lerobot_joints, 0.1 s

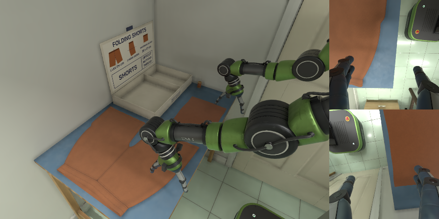R joints 5 27 48 -4 -115 -6, 534 -270 130, 0 0 -100, 100 0 0, 126, tips 0 -75 146, 12 74 147, -12 74 147. L joints 8 36 33 -6 -108 -8, 559 300 129, 0 0 -100, -100 0 0, 126, tips 0 75 145, 12 -74 147, -12 -74 147. Torso joints 833. Base. Camera 352 644 822, 43 -63 -65, -81 -58 2
{"right_j1.pos": 5.3, "right_j2.pos": 27.2, "right_j3.pos": 47.8, "right_j4.pos": -3.7, "right_j5.pos": -114.8, "right_j6.pos": -5.6, "right_grip.pos": 100, "right_thumb_x.pos": 0.0, "right_thumb_y.pos": -74.8, "right_thumb_z.pos": 145.6, "right_index_x.pos": 11.5, "right_index_y.pos": 73.6, "right_index_z.pos": 146.8, "right_middle_x.pos": -11.5, "right_middle_y.pos": 73.6, "right_middle_z.pos": 146.8, "left_j1.pos": 8.3, "left_j2.pos": 35.8, "left_j3.pos": 32.9, "left_j4.pos": -5.6, "left_j5.pos": -108.3, "left_j6.pos": -8.1, "left_grip.pos": 100, "left_thumb_x.pos": 0.0, "left_thumb_y.pos": 75.2, "left_thumb_z.pos": 145.4, "left_index_x.pos": 11.5, "left_index_y.pos": -74.1, "left_index_z.pos": 146.5, "left_middle_x.pos": -11.5, "left_middle_y.pos": -74.1, "left_middle_z.pos": 146.5, "t1.pos": 832.6, "forward.pos": 0.0, "left.pos": 0.0, "turn_left.pos": 0.0}

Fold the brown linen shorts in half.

{"right_j1.pos": 5.3, "right_j2.pos": 27.0, "right_j3.pos": 48.1, "right_j4.pos": -3.8, "right_j5.pos": -115.0, "right_j6.pos": -5.6, "right_grip.pos": 100, "right_thumb_x.pos": 0.0, "right_thumb_y.pos": -74.8, "right_thumb_z.pos": 145.6, "right_index_x.pos": 11.5, "right_index_y.pos": 73.6, "right_index_z.pos": 146.8, "right_middle_x.pos": -11.5, "right_middle_y.pos": 73.6, "right_middle_z.pos": 146.8, "left_j1.pos": 8.3, "left_j2.pos": 35.6, "left_j3.pos": 33.2, "left_j4.pos": -5.6, "left_j5.pos": -108.5, "left_j6.pos": -8.2, "left_grip.pos": 100, "left_thumb_x.pos": 0.0, "left_thumb_y.pos": 75.2, "left_thumb_z.pos": 145.4, "left_index_x.pos": 11.5, "left_index_y.pos": -74.1, "left_index_z.pos": 146.5, "left_middle_x.pos": -11.5, "left_middle_y.pos": -74.1, "left_middle_z.pos": 146.5, "t1.pos": 832.6, "forward.pos": 32.7, "left.pos": 11.6, "turn_left.pos": 0.3}
